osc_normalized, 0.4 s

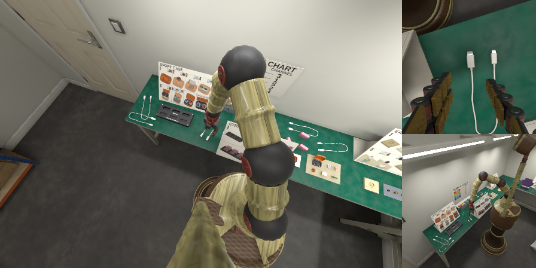R 425 293 123, 0 -1 -100, 24 97 -1, 50. Base. Camera 30 217 1089, 34 12 -93, 35 -94 0

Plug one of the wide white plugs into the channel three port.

[-0.006, 0.012, -0.147, -0.003, 0.004, 0.067, 0.24, 0.000, 0.000, 0.000]
